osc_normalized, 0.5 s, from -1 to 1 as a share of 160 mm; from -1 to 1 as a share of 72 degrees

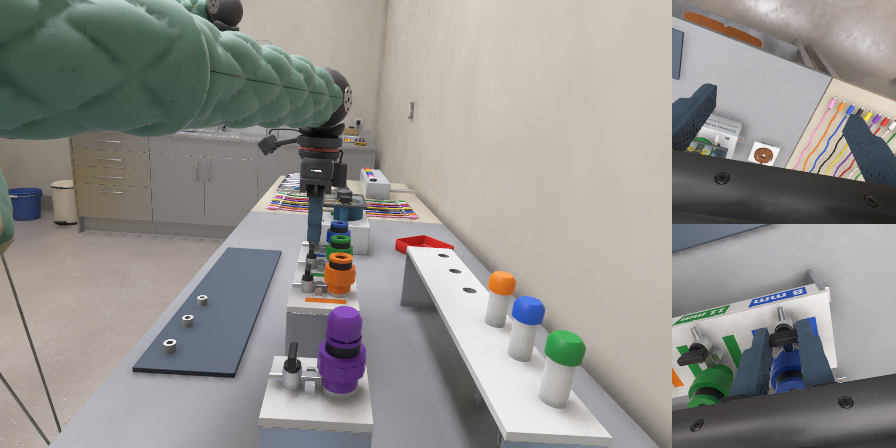R 764 -145 147, 0 0 -100, 14 99 0, 23. L 557 417 365, 0 0 -100, 0 100 0, 110. Base. Camera 701 -783 335, 15 95 -26, 99 -13 7

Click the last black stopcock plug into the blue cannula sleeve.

[0.000, 0.000, 0.000, 0.000, 0.000, 0.000, 0.24, 0.000, 0.000, 0.000, 0.000, 0.000, 0.000, -1.00, 0.000, 0.000, 0.000]
